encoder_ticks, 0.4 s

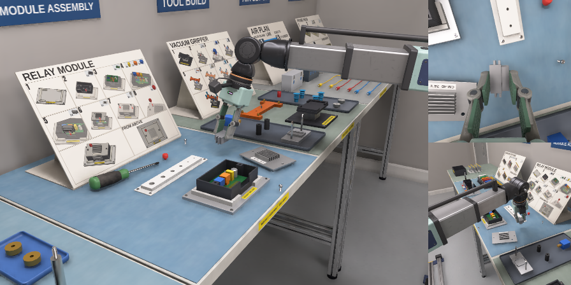R joints 73 94 117 117 11 -79 116, 308 -707 72, 25 -19 -95, -18 -97 15, 27. Torso joints 611. Camera 1189 -180 446, -78 -50 -37, -53 85 -1
2879,3116,117,117,2169,1148,3366,27,611

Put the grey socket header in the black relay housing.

2797,3137,119,119,2057,1064,2892,0,611
